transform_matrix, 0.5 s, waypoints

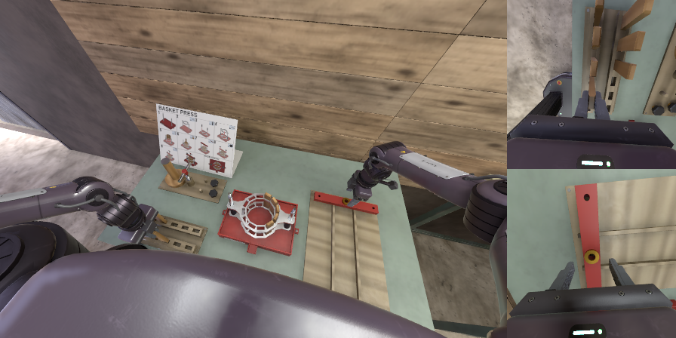R 576 -293 85, 0 0 -100, -100 -1 0, 66. L 215 410 138, 0 0 -100, 100 0 0, 11. Base. Camera 126 21 791, 56 15 -82, 26 -97 0
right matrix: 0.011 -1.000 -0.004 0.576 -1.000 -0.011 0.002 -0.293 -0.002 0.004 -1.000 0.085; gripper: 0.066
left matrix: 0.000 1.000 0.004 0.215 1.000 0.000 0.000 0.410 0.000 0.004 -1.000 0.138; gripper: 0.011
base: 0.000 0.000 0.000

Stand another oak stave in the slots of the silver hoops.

right matrix: 0.010 -1.000 -0.004 0.576 -1.000 -0.010 0.002 -0.293 -0.002 0.004 -1.000 0.086
left matrix: -0.050 0.999 -0.001 0.235 0.999 0.050 -0.003 0.348 -0.003 -0.001 -1.000 0.210; gripper: 0.000
